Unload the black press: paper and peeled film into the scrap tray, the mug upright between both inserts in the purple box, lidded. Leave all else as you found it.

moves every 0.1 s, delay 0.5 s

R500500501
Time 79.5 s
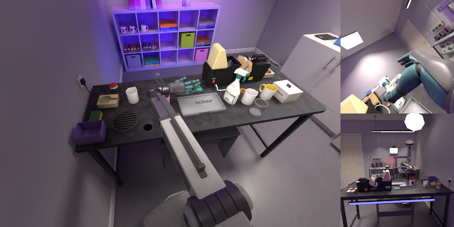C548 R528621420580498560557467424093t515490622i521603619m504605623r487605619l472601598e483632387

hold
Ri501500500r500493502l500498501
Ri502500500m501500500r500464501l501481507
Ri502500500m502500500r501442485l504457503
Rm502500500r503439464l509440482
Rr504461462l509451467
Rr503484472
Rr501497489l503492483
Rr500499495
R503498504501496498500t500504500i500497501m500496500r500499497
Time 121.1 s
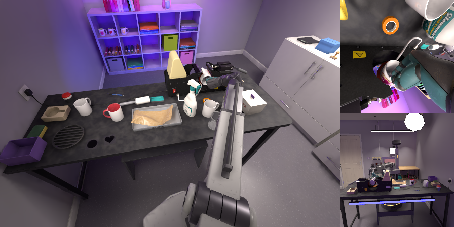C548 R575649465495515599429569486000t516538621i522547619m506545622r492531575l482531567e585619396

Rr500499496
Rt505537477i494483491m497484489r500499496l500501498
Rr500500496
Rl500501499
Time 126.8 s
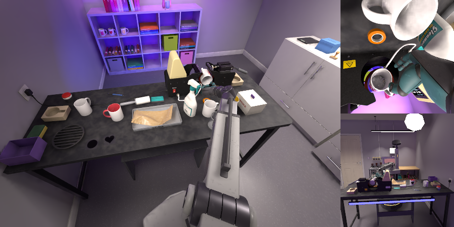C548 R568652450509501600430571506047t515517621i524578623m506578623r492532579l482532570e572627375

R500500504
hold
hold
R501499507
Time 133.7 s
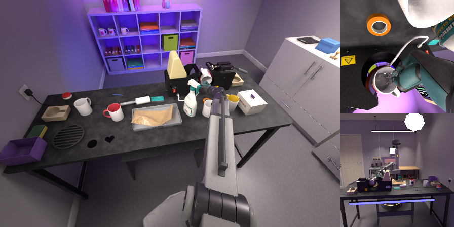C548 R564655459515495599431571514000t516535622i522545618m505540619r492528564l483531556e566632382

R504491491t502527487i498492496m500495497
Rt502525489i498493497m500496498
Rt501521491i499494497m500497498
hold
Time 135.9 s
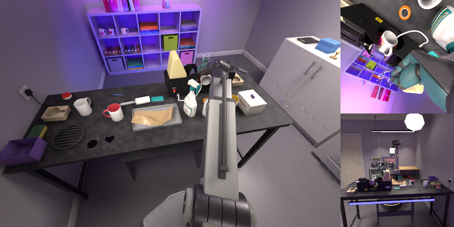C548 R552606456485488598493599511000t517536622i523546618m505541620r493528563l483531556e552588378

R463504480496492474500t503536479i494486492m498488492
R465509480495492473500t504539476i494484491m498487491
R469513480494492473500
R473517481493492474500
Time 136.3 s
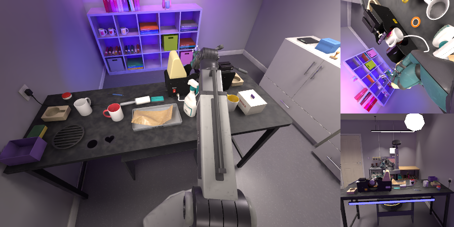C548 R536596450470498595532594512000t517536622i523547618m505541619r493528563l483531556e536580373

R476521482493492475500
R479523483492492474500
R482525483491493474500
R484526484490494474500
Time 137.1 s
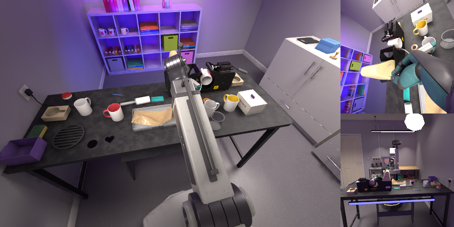C548 R510609432463543583587546515000t518537622i523547619m505540619r493528563l483531556e508586361

R488529484488494474500t503534479i494485492m500498498
R488528484488494475500t504537476i493483491m500498498
R489528483488494475500
R489528483488494475500t504533479i493484491m500500499
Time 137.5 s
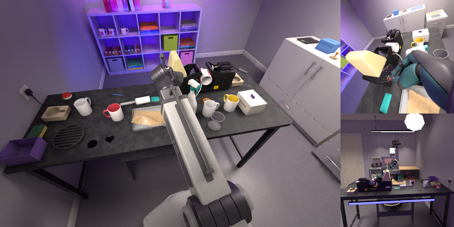C548 R504621424477566572597513519000t517538622i523548619m504534615r493528563l483531556e497594358

R489528483487495475500t503526486i495488494m500503503l501500500
R488528483487495475500t502519491i496491496m501506505
R489528483487495476500t501516492i497492496m501507505
R491528485488495477500l500500501
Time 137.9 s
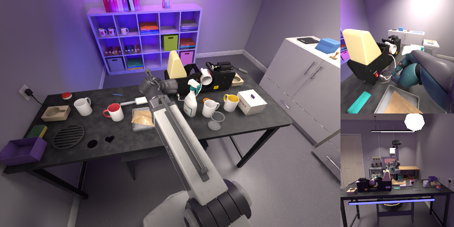C548 R500634416500581558594480528000t517540621i524548619m504531613r493528563l483531556e486605354

R494528489491497483500
R497530494494498490500t501516493
R502532498t502517492m501504503
R505534502
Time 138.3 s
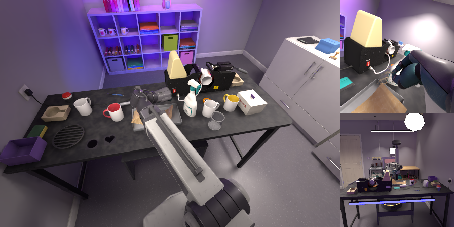C548 R496646408528585544578453542000t516540621i524548619m504532614r493528563l483531556e476619350

R506531505t502521489i494490495m500502502
R506528506t503525486i494488494m499500500
R507525506t503528484i493487493m499498499
R507524507t503526485m500499499
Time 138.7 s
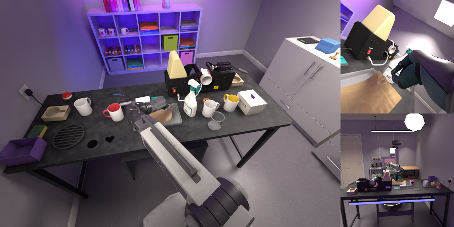C548 R494658403545582536564442551000t516541621i525548619m504534615r493528563l483531556e472632348

R507519507t503520489i496487494m500502501
R507516506t501513493i497490495m501505503
R507513506
R507512506i496490496
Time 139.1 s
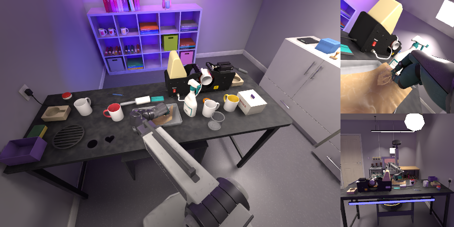C548 R497671404545582536564443551000t516542621i524549619m504534615r493528563l483531556e474642350

R504507504i495490496m499504503
R501503502t501513494
hold
hold
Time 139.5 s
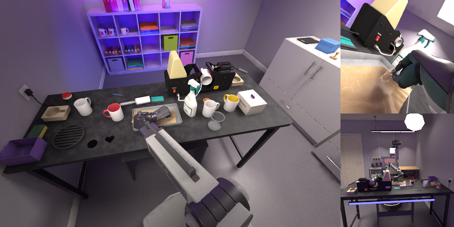C548 R499679407545582536564443551000t516543620i525550620m506534615r493528563l483531556e476648353

hold
hold
R501500501
R502500501
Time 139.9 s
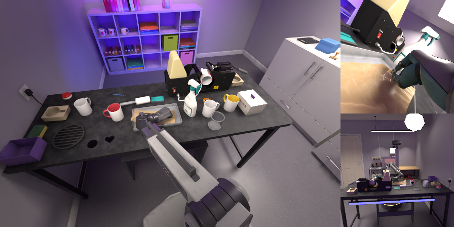C548 R501682408545582536564443551000t516543620i526551620m506536616r493528563l483531556e476649353

hold
hold
hold
hold
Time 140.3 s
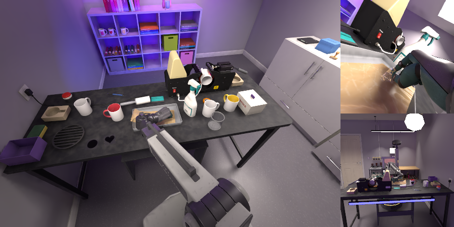C548 R501682408545582536564443551000t517543620i526550620m506536616r493528563l483531556e476649353

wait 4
Rt501512494i495490496r499501500l500500501
Rt500503497i497498499m499510505r499500502l500500502
Rt499485501i500516503m499525508r499501506l500499506
Rt499473502i500525503m499541508r499502511l500500509
Rt498470502i500523502m501539505l500501512
Rt499482501i498516500m502524499r500501506
Rt499489500i498508499m502512498r500501503
Rt499490501m501504499r500501502
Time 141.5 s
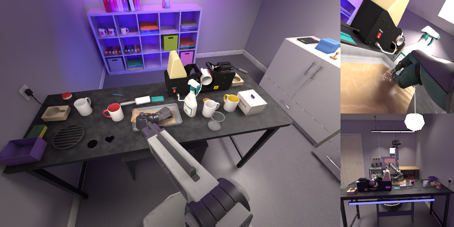C548 R501682408545582536564443551000t516543620i525551620m505537616r492529565l482531557e477649353

Rt499489501m500501500l500501502
Rt499488502m500498501
Rt499488501
Rt499487501
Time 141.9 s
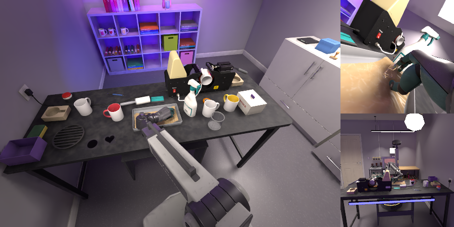C548 R501682408545582536564443551042t516522621i524578623m506579623r491531576l482531568e477649353

Rt499486501
R500500501
R500497501
R500496501
R500495501t500492500
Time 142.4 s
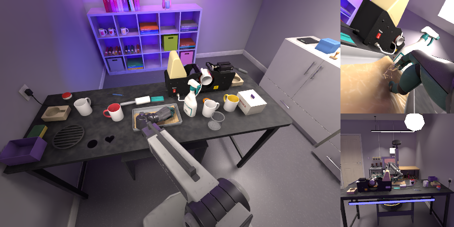C548 R501681408545582536564443551046t515519621i523580623m507580623r491532578l482532570e477649354

R500493500t500496499
R499490499t500501499
R498488498t500506500
R497486498t500507501
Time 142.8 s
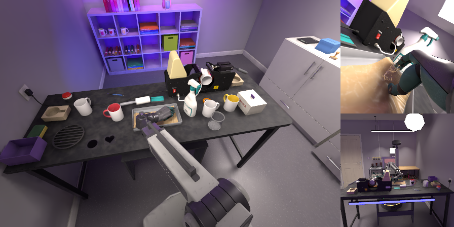C548 R501680408544582535564443551054t515512622i523580623m507580623r491532578l482532570e477647353

R497486499
R497486499
R497482498
R497476498
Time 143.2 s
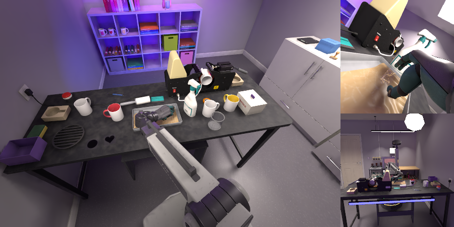C548 R500676407545582535564443551055t515510621i523580623m507580623r491532578l482532570e476644352

R497472498
R497469498
R497471498
R498476498
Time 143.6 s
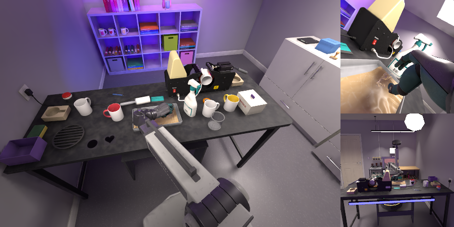C548 R499669406544582536564443551050t515515622i523580623m507580623r491532578l482532570e475638351

R499486499
R500495501
hold
hold
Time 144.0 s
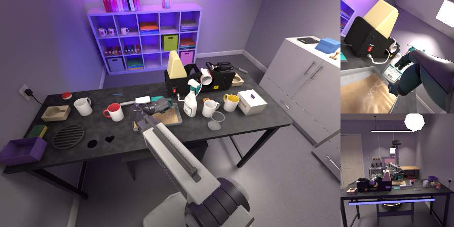C548 R497656405544582535564443551050t515515622i523580623m507580623r491532578l482532570e474628350

R503492506495496498500t500497500i500502500m500503500
R507483512489492497500t500494500i500506500m500506500
R510473517484489496500t500491500i500509500m500509500
R513468520480486495500t500489500i500511499m500511500
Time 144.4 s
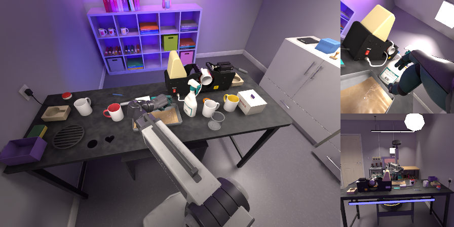C548 R497652405545582536564443551050t515515622i523580623m507580623r491532578l482532570e474625350

R514465521479483494500t500489500i500510499m500511500
R516464521481481494500t500489500i500510498m500511500
R518464521482479494500t500489500i500510498m500511500
R519465520482478494500t500491500i500508498m500509500
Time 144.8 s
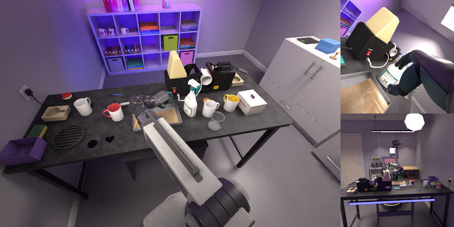C548 R499646408545585528557449565061t515510622i523586623m507586623r491532578l482532570e478617353

R521466519483478494500
R523468518484478494500
R527471517485477494500
R530473516487476494500
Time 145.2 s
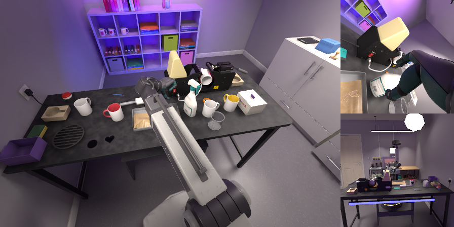C548 R505631417547587514532469590088t515496622i524599621m507600623r491532578l482532570e488599361

R532478516488475495500
R534484515489474495500
R538491515490474496500
R540497514492474496500
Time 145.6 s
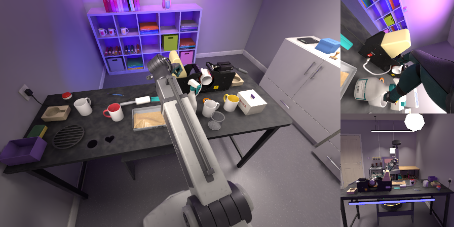C548 R515617424551586508498491600093t515490622i524603619m507605623r491532578l482532570e501582369

R543504513494473497500
R545511512495472498500
R547518511497472500500
R547522509499472501500
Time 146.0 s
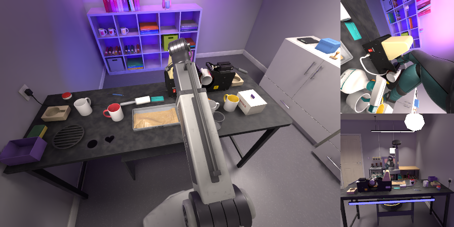C548 R530609430552584514461509592093t515490622i524603619m507605623r491532578l482532570e520572376

R547526506502472501500
R546528503504472502500
R545530500505473503500
R545531498507473503500
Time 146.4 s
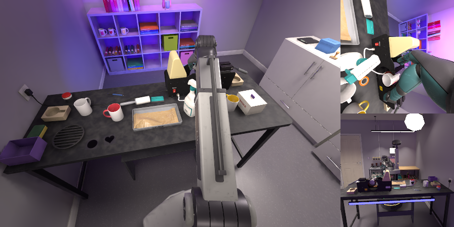C548 R548613436546584528428517568093t515490622i524603619m507605623r491532578l482532570e545573382

R544532497510474504500
R543532496512475504500
R542531494514477504500
R539528494515480504500
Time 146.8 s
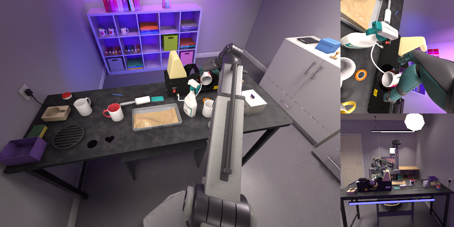C548 R567625438528583548407512534093t515490622i524603619m507605623r491532578l482532570e573584384

R530523495513484504500
R522517497509489503500
R511509499505494501500
hold
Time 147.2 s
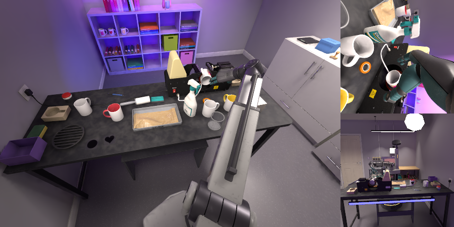C548 R585638436501574567400503499093t515490622i524603619m507605623r491532578l482532570e600601384

hold
hold
hold
hold
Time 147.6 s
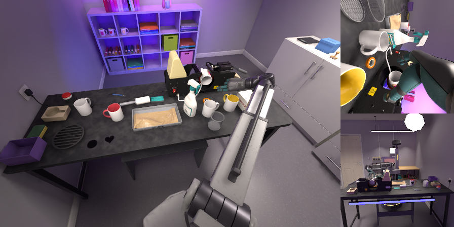C548 R595645434485563577402499481093t515490622i524603619m507605623r491532578l482532570e614612383

hold
R498500501
hold
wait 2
B501497500
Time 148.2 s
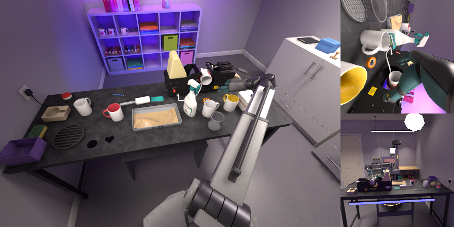C548 R595645434485563576402500481093t515490622i524603619m507605623r491532578l482532570e614612383

B505488500
B510476500
B514465500
B518456500
B522448500
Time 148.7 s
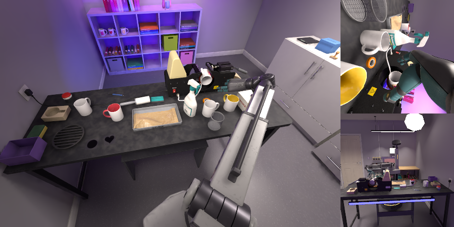C548 R594645434485563576402500481093t515490622i524603619m507605623r491532578l482532570e614612383

B524442500
B524441500
B523442500
B522447500
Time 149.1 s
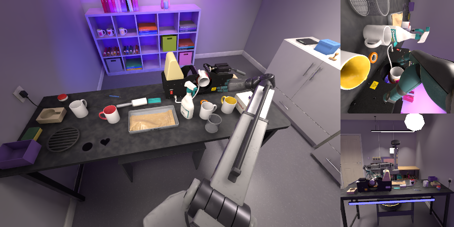C548 R594645442485563576402500480093t515490622i524603619m507605623r491532578l482532570e617612392

B519454500
B515463500
B511474500
B506487500
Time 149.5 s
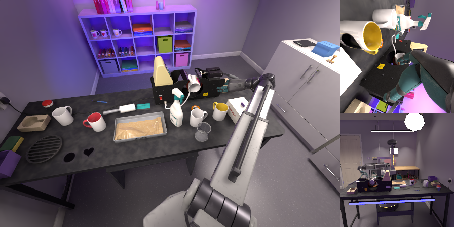C548 R596644444484563576402500480093t515490622i524603619m507605623r491532578l482532570e619610394

hold
hold
hold
hold
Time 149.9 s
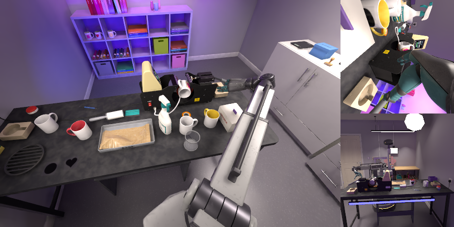C549 R596648437485563576402500481093t515490622i524603619m507605623r491532578l482532570e616614386

hold
hold
R507508502
R516517505
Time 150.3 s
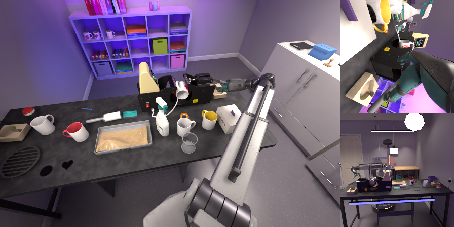C548 R591646438485563576402500481093t515490622i524603619m507605623r491532578l482532570e611612387

R519526513499501500500
R515534521
R505538524
R494537522500500500500
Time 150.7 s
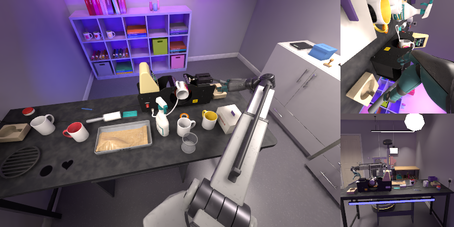C548 R591646438485563576402500481093t515490622i524603619m507605623r491532578l482532570e612614387

R490531515
R490523508501499499500
R494513503
R498504501500500500500
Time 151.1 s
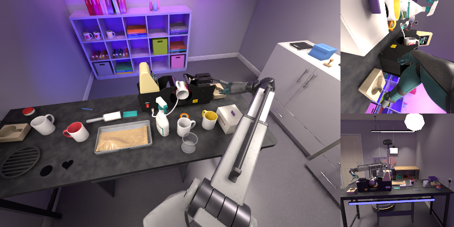C548 R598659445485563576402499481093t515490622i524603619m507605623r491532578l482532570e618625395

R499500500
hold
hold
hold
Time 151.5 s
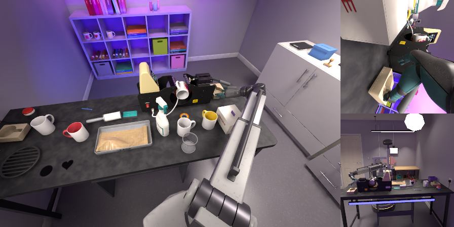C548 R595671450485563576402500480093t515490622i524603619m507605623r491532578l482532570e615634398

Rt500499499i500502499
Rt500492498i500510495m499505497r499502506l500501502
Rt500483494i499519489m499510494r497521527l498508516
Rt500477487i498521484m498523484r495560536l491536532
Rt500481486i498517484m498522483r496584520l487573519
Rt500488488r499574498l487578495
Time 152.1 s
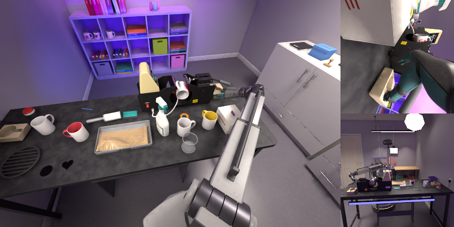C548 R595671450485563576402500480093t515490622i524604619m507605623r491532578l482532570e615634398

Rt500493493m499507493r501542488l495555479
Rt500498496m499510492r502516492l500522483
Rm499511492r501510493l502508491
Rt500503501i500497503m499501502r500501500l503496504
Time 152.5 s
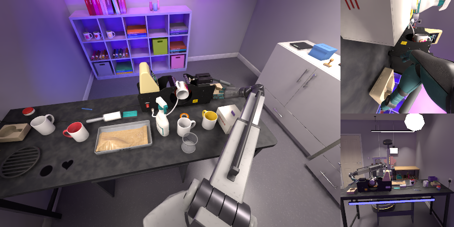C548 R595671450485563576402500480093t515470613i522626604m505623611r486585616l473566602e615634398

R497499499t500506504i500494506m499496506r500497504l503492509
Rt501508507i500491509m499492509r500493507l502491510
Rt500509508i500489509m499491508r500492507l501498503
Rt500511507m500496503r500496503l501498502
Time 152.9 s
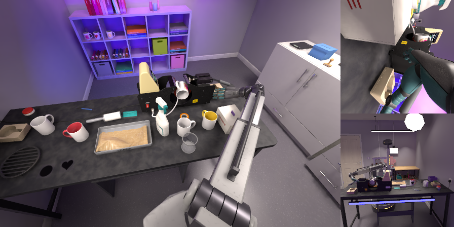C548 R595672450485563576402500481093t515463605i521630599m505626606r487625605l468621581e615634398

Rt500506503i500494504m500497502r500497502
Rt500503501i500496503
hold
hold
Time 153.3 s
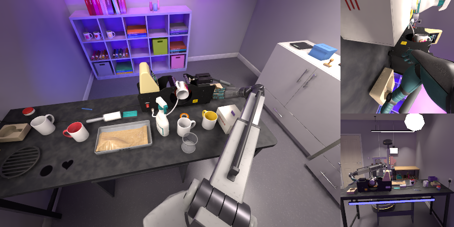C548 R595671450485563576402500480093t515471612i521621608m504619614r487619611l471613590e615634398

Rt501500500
Rt501504502i500497501m500498501
Rt501501501i500501500m500500501
Ri500501500
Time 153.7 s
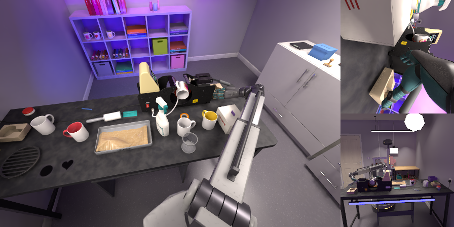C548 R595671450485563576402500480093t514478617i521614612m504616616r487616613l472611591e615634398

Rt500499499
R499503503m500500499
R499507508
R499510511
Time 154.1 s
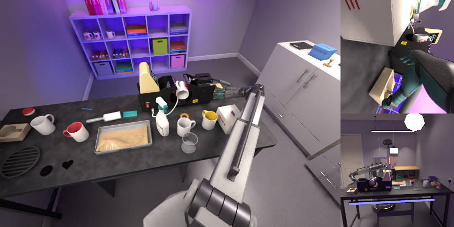C548 R595671450485563576402500480093t515480617i521614613m504615617r487616613l472611591e615634398

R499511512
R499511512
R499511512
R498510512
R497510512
